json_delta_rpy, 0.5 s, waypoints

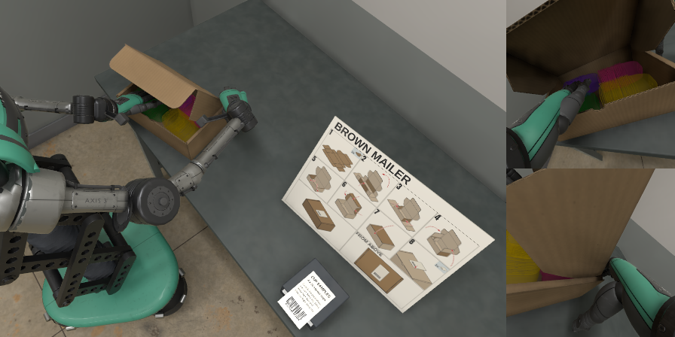R 578 -59 875, 8 20 -98, 39 89 21, 96, tips 15 -13 123, 21 106 124, 4 106 125, -13 107 121, -28 105 102. L 365 64 869, 21 -15 -97, -89 -44 -12, 30, tips 56 -104 74, 27 -144 97, 4 -153 101, -18 -145 97, -40 -123 85. Base. Camera 198 -655 1794, 31 38 -87, 79 -61 2

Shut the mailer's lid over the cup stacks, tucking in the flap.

{"right": {"rotation": {"roll": -0.7, "pitch": -0.2, "yaw": 0.3}, "thumb": {"thumb_x": 0.1, "thumb_y": 0.0, "thumb_z": 0.0}, "index": {"index_x": 0.0, "index_y": 0.2, "index_z": -0.2}, "middle": {"middle_x": 0.0, "middle_y": 0.2, "middle_z": 0.0}, "ring": {"ring_x": 0.1, "ring_y": -0.6, "ring_z": 0.0}, "little": {"little_x": 0.1, "little_y": 0.4, "little_z": 0.5}}, "left": {"position": {"x": -2.5, "y": 5.7, "z": -4.2}, "rotation": {"roll": 0.6, "pitch": 0.2, "yaw": 0.5}, "grip": 0.32, "thumb": {"thumb_x": -0.2, "thumb_y": -0.6, "thumb_z": -0.5}, "index": {"index_x": -0.1, "index_y": -0.1, "index_z": -0.2}, "middle": {"middle_x": -0.1, "middle_y": -0.7, "middle_z": 0.7}, "ring": {"ring_x": -0.2, "ring_y": 0.7, "ring_z": 0.7}, "little": {"little_x": -0.1, "little_y": 0.0, "little_z": 0.0}}, "base": {"forward": 0.5, "left": 0.4, "turn_left": 0.0}}
